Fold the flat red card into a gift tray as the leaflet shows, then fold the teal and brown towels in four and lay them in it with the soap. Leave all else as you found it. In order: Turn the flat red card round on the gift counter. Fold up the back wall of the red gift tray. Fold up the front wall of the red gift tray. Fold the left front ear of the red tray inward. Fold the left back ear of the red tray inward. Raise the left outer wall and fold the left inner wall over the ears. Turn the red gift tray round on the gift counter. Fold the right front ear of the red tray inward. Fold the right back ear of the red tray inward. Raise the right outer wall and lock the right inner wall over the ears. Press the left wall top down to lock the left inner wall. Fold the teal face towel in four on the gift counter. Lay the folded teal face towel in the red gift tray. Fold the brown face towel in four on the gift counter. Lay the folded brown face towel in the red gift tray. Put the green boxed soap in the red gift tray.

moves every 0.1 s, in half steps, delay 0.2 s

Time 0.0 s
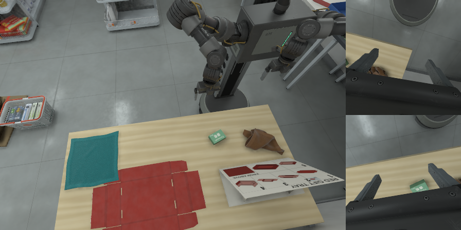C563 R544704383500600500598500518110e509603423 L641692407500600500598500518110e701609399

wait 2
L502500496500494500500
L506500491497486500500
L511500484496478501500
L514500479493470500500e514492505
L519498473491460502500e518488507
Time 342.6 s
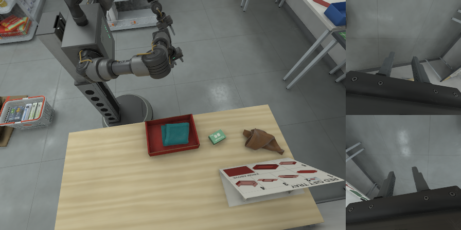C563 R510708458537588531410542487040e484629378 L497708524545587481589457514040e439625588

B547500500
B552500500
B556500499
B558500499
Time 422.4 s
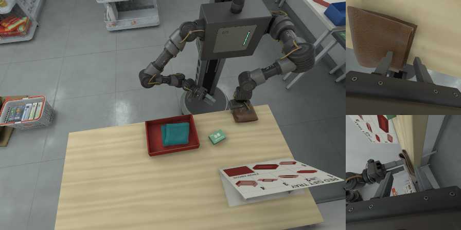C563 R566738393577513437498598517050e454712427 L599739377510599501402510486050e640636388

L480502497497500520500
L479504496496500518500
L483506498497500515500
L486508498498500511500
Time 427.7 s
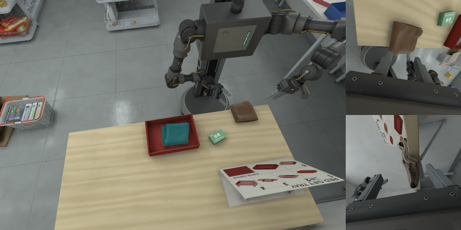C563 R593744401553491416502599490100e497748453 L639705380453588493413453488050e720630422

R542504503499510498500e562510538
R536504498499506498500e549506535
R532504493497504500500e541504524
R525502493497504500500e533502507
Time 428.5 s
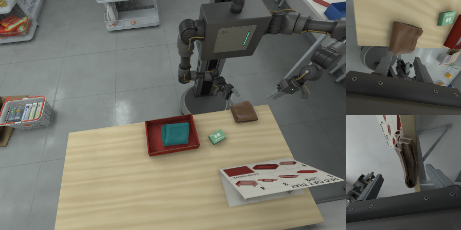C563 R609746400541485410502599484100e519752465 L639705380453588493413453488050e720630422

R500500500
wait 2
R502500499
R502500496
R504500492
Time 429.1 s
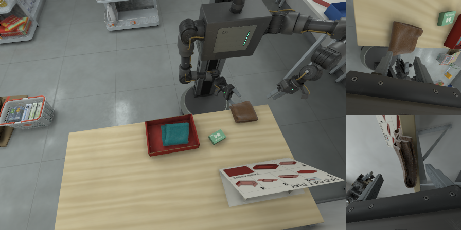C563 R610746400541485410502599485100e520752465 L639705380453588493413453488050e720630422

R505500486
R507500482
R510500480
R510500480
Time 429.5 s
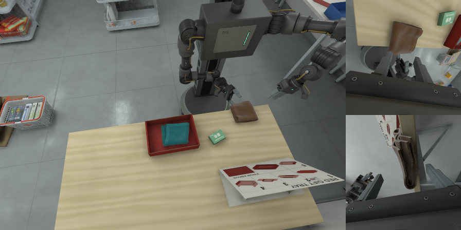C563 R610746398541485410502599485100e521752464 L639705380453588493413453488050e720630422

R510498480
R507498482
R506500485
R504500489
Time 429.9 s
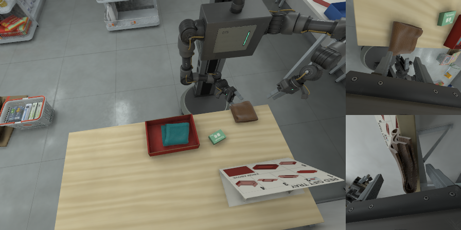C563 R612746394541485410502599484100e523752461 L639705380453588493413453488050e720630422

R502500493
hold
R500500500
R500500500500500500493
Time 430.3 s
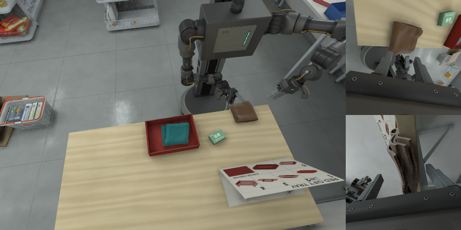C563 R613746391541485410502599485100e524751460 L639705380453588493413453488050e720630422

hold
hold
hold
R500498500500500500493
hold
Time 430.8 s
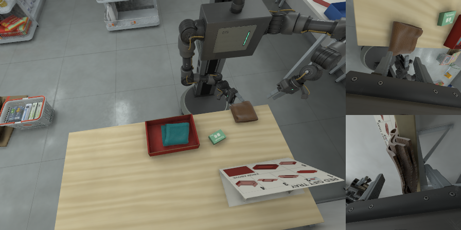C563 R613746391541485410502599485093e524751460 L639705380453588493413453488050e720630422

R500500500500500500493
hold
R500500500500500500493
hold
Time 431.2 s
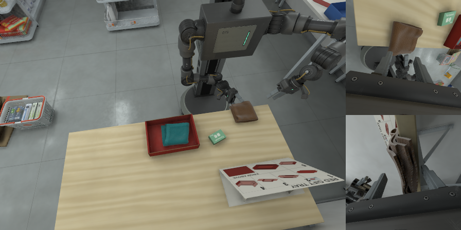C563 R613746391541485410502599485079e524751460 L639705380453588493413453488050e720630422

R500500500500500500493
hold
R500500500500500500493
hold
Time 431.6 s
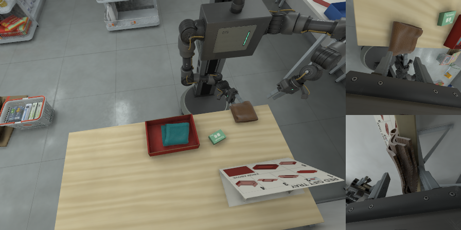C563 R613746391541485410502599485065e524751460 L639705380453588493413453488050e720630422

R498500501500500500493
hold
R500500500500500500493
hold
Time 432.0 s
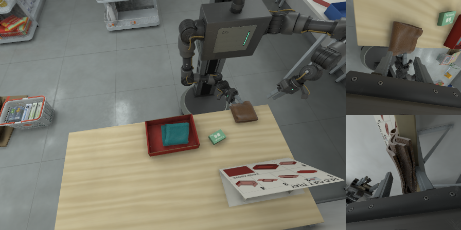C563 R613746391541485410502599485051e524751460 L639705380453588493413453488050e720630422

R500498500500500500493
hold
R500500500500500500493
hold
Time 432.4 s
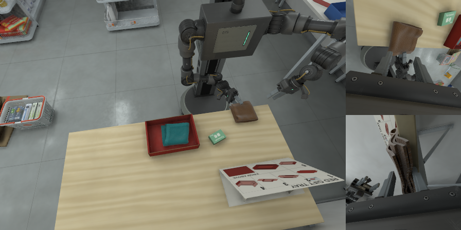C563 R613746391541485410502599485037e524751460 L639705380453588493413453488050e720630422

R500500500499500498493
hold
R500500500500500500493
hold
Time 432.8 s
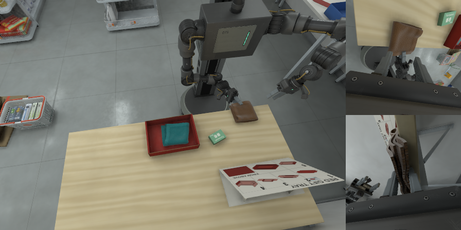C563 R614746391541485410502599484023e524751460 L639705380453588493413453488050e720630422

R500500500500500500493
hold
R498500501500500500496
hold
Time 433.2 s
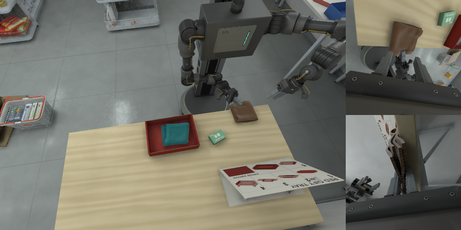C563 R614746391541485410503599484012e524751460 L639705380453588493413453488050e720630422

R500500500500500500496
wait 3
R498498501 L501500502
R498496501501498502500 L505498504
R498496501504496502500 L512496506
R499492498507492502500 L517494509
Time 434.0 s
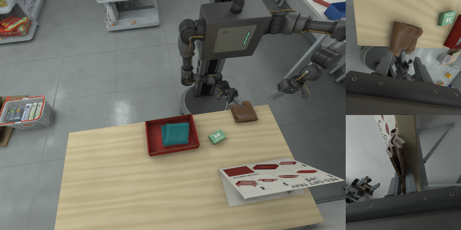C563 R613746391541485410502599485011e524751460 L639705380453588493413453488050e721630423

R498490497508490501500 L524492512
R496488498510488503500 L530490513
R496484498512486503500 L537488515
R495480496514484505500 L542488518
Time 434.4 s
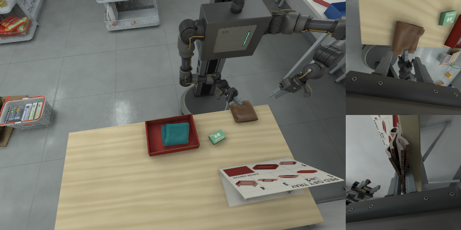C563 R613745391546490412502599489011e520751458 L643704382453588493413453488050e723630426

R495478496516482505500 L543488520
R494478495516480505500 L543486520
R492478493516480505500 L543486520
R492478493516480505500 L545486519
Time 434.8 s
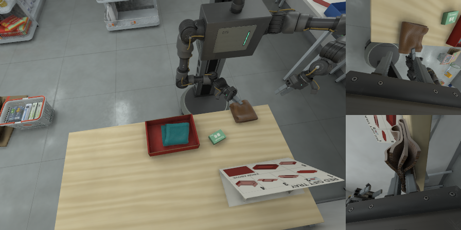C563 R612741390556500417499600499011e513750452 L652702386453588493413453488050e729630434

R492478493516482505500e466482445 L545486519e519498541
R491478492518484507500e471478442 L543486520
R492478489519486508500e474476439 L538488516
R492478486517488509500e476470433 L534490515
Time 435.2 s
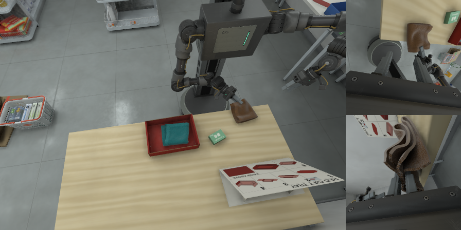C563 R610736389567512426495599511011e504747442 L661699390453588493413453488050e733631443

R493480485518488511500e476462423 L527494512
R492480483520488513500 L520494510
R492478483518488514500 L512496506
R492478483518488514500 L508496504
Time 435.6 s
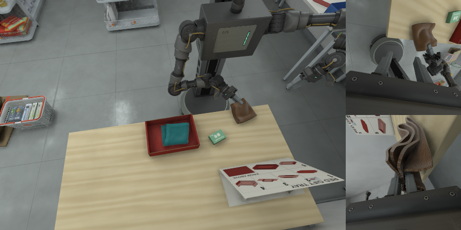C563 R609732386572525435487596523011e499741428 L668696393453588493413453488050e736632450

R493482485517492512500
R493484488516492511500
R496486491516492511500 L500500500
R493488488517494512500
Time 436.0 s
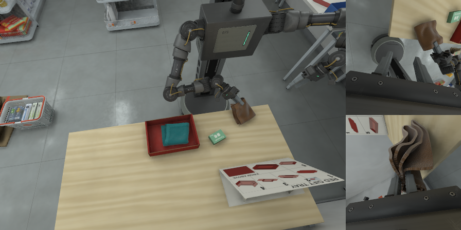C563 R607727382573539444476591533011e492722404 L671696394453588493413453488050e737632452

R489488483518494514500e536294399
R488488484519494515500e543310427
R491486484521494517500e540344454
R491484484521496517500e538366474
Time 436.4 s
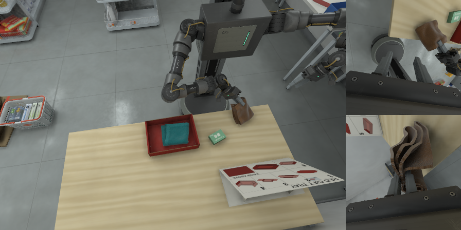C563 R606723379572549452469586541011e494686380 L671696394453588493413453488050e737632452

R493482485523498517500e534386482
R493482485525498519500
R495482484525500519500
R495482484525500519500
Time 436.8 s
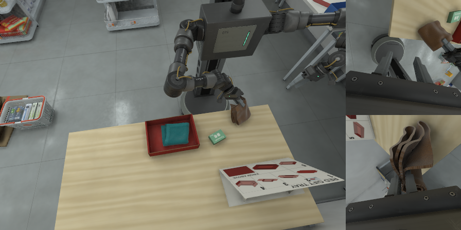C563 R604720376567564462459575552011e501658373 L671696394453588493413453488050e737632452

R496482485526500521500
R495482486524502522500
R495482486523502520500
R495480486523502520500
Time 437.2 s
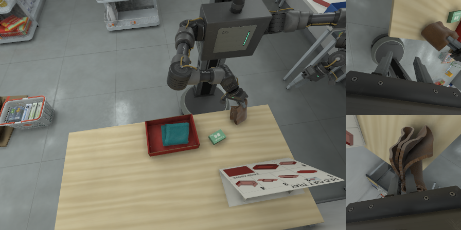C563 R603716372557578475449558564011e505643373 L671696394453588493413453488050e737632452

R493480485522504519500
R492480486521504517500
R492482486519504515500
R490482487517504515500
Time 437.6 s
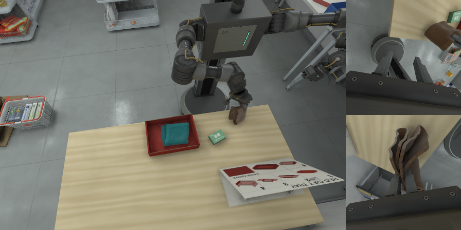C563 R601712369545588488444539573011e511635374 L671696394453588493413453488050e737632452

R490480487514506512500
R489478488512506509500
R487478490510506507500e508476507
R484480489509506508500
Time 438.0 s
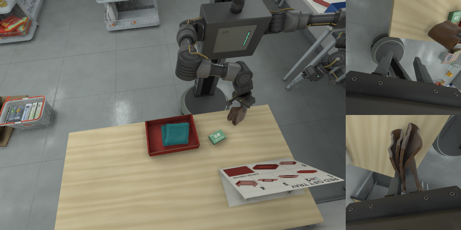C563 R599708366535593498443523579011e515630375 L671696394453588493413453488050e737632452

R482478489509508508500
R480478487509508506500
R477478487509510506500
R475478487509510506500
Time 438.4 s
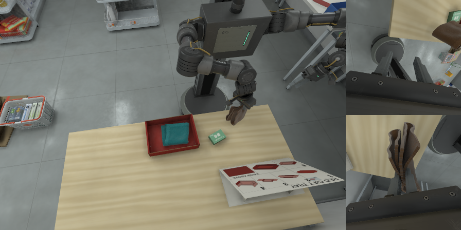C563 R596703364530595504447513584011e515625377 L671696394453588493413453488050e737632452

R474478489508510504500
R477478490505510504500
R477480490505510504500
R478482491504510502500
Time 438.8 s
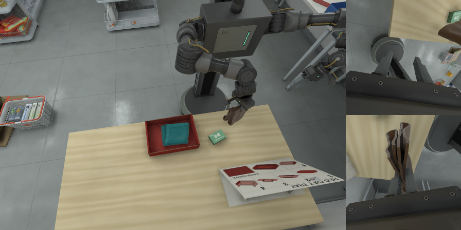C563 R591699361528596507452507587011e514623378 L671696394453588493413453488050e737632452

R482486493503508500500
R485488497501506502500
R488490497501506502500
R493494498
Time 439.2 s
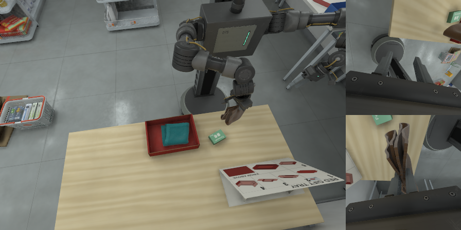C563 R587695359527596508458504591011e511621379 L671696394453588493413453488050e737632452

R496496498
hold
hold
hold
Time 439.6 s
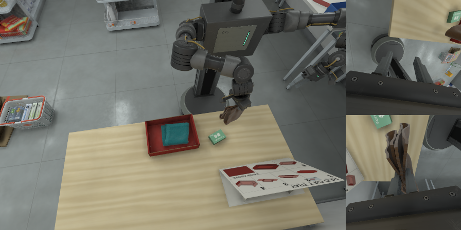C563 R585693359527596508460504592011e509620379 L671696394453588493413453488050e737632452

hold
hold
hold
hold
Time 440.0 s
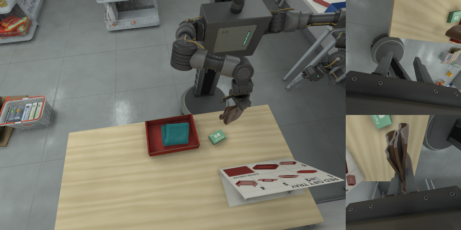C563 R585693359527596508460504592011e509620379 L671696394453588493413453488050e737632452

hold
hold
hold
hold
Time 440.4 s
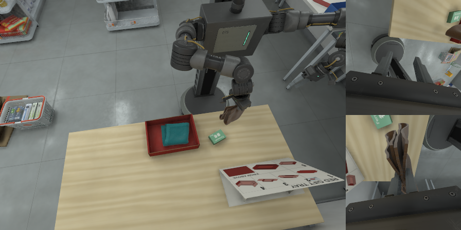C563 R585693359527596508460504592011e509620379 L671696394453588493413453488050e737632452

hold
hold
R497498500
R493498498
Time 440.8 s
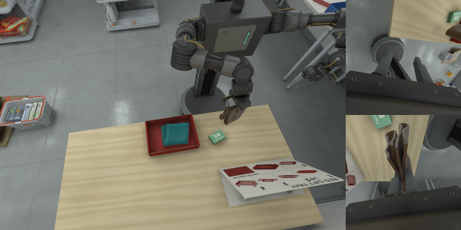C563 R585693359527596508460504592011e509620379 L671696394453588493413453488050e737632452

R490496497502496499500
R486496495502492499500
R481494495500490500500
R475492494500486500500
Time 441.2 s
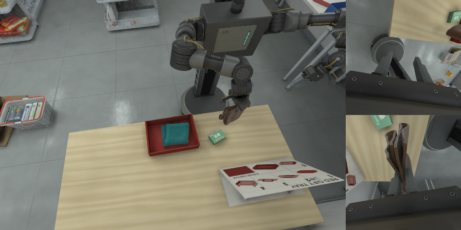C563 R584693358527596508459504591011e508620379 L671696394453588493413453488050e737632452

R470492493501484502500
R464492492501482502500
R459490489500478500500
R456490488500476500500
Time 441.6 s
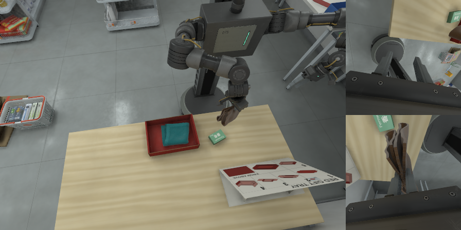C563 R579692357526596511450504587011e506619380 L671696394453588493413453488050e737632452

R452490486500474500500e487480513
R449492486500472500500
R449492486500472500500
R447494487500472503500
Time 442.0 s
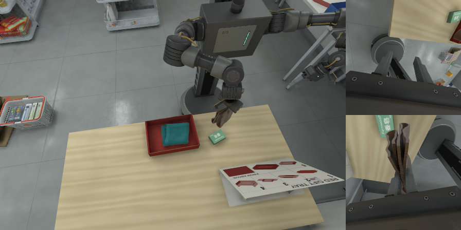C563 R569690354524596515436504577011e502616382 L670696394453588493413453488050e737632452

R446496486500472503500
R446498486500472500500
R449500486500472500500
R449500486498472501500
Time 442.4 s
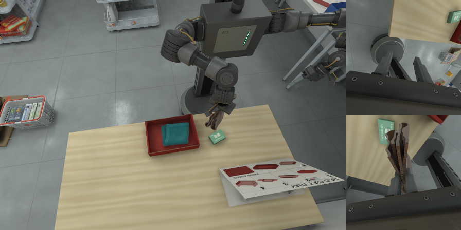C563 R558688351520596520422503562011e501613384 L671696394453588493413453488050e737632452

R446502486498472501500
R447502487498472501500
R449502486498472501500
R448504484500472500500
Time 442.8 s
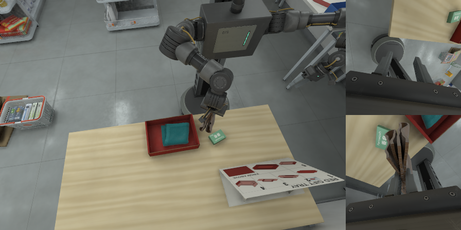C563 R545689348515596523410504543011e501610386 L671696394453588493413453488050e737632452

R446506486500470500500
R448506484498470501500
R449508486498472501500
R453508488498474501500
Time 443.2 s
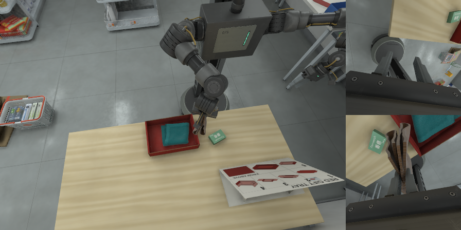C563 R536689346511596525404504526011e502609386 L671696394453588493413453488050e737632452

R459508489498476501500
R462506489498480501500
R468506491500482500500
R472506493500484500500
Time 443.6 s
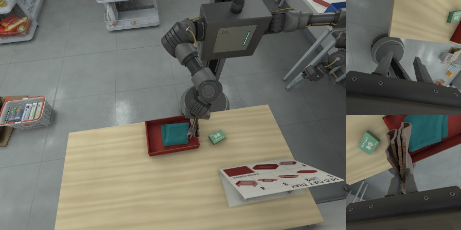C563 R526691343505596526400503507011e504608386 L671696394453588493413453488050e737632452

R478506494500488500500
R485504497500490500500
R489504498498492501500
R493502498
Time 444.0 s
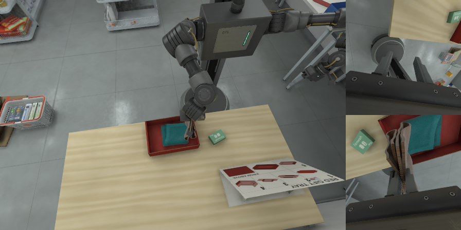C563 R520692341503596526400504496011e505609386 L671696394453588493413453488050e737632452

R497500500500498500500
hold
hold
hold
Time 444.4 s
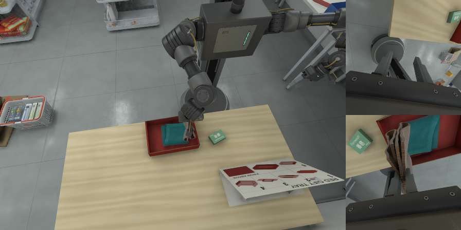C563 R518693341501597526400503493011e504610385 L671696394453588493413453488050e737632452

hold
hold
hold
hold
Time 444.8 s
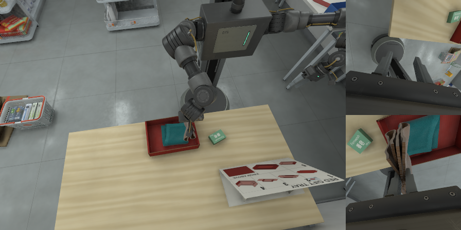C563 R518693341501596526400503493011e504610385 L671696394453588493413453488050e737632452

hold
hold
hold
hold
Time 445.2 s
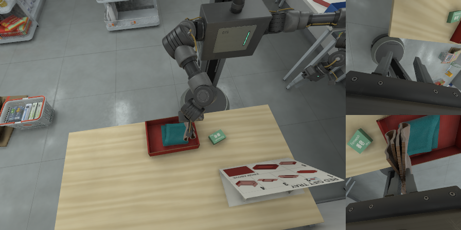C563 R518693341501596526400503493011e504610385 L671696394453588493413453488050e737632452

hold
hold
hold
hold
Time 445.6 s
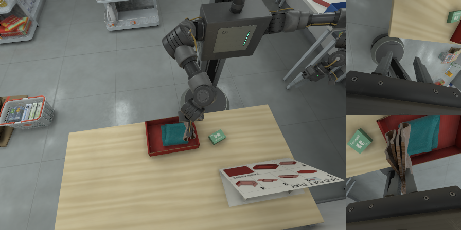C563 R518693341501596526400503493011e504610385 L671696394453588493413453488050e737632452

hold
hold
hold
hold
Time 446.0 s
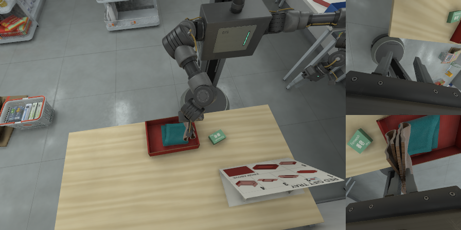C563 R518693341501596526400503493011e504610385 L671696394453588493413453488050e737632452

hold
hold
hold
R500502500
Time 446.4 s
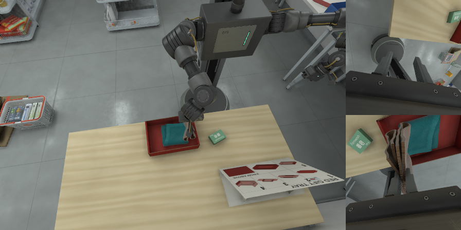C563 R518693341501596526400503493011e504610385 L671696394453588493413453488050e737632452

R497508500
R497512500
R498516501
R498518501
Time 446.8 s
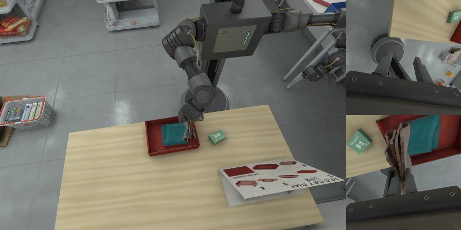C563 R518694341501596526400503493011e504610385 L671696394453588493413453488050e737632452

R498522501
R497526500
R496532501499500498500
R494536499499500496500
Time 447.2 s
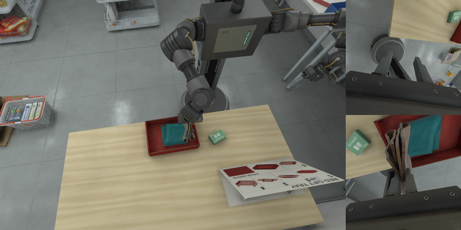C563 R517699341501596526400503493011e502613384 L671696394453588493413453488050e737632452

R494536499500500493500
R493536498500498490500e470536490
R492532499500498487500e464540492
R489530498501500484500
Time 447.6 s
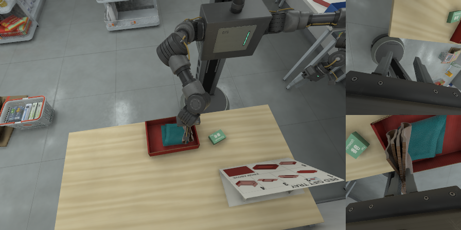C563 R516706341505596526401507493011e498617383 L671696394453588493413453488050e737632452

R486524501500498480500
R484522499499498473500
R482518499497498470500e439540509
R480520497497496470500e442546509
